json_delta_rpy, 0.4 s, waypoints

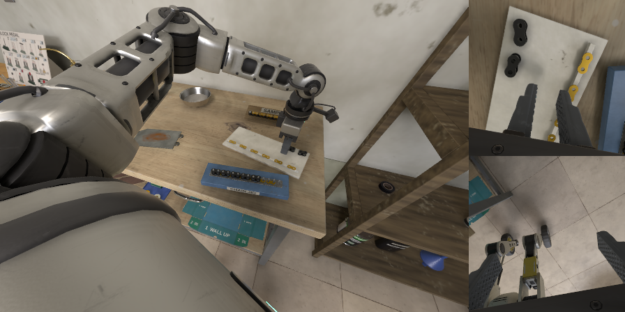R 373 -279 235, 0 0 -100, 0 -100 0, 110. L 500 156 56, -1 0 -100, -98 -19 1, 24. Base. Head 39 48. Camera 102 50 428, 53 42 -74, 62 -78 0

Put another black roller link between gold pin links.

{"right": {"position": {"x": 0.1, "y": -0.1, "z": 0.1}}, "left": {"position": {"x": 47.8, "y": -5.9, "z": -16.9}, "rotation": {"roll": 0.2, "pitch": -0.4, "yaw": -7.0}}, "base": {"forward": -0.2, "left": 0.0, "turn_left": 0.0}}
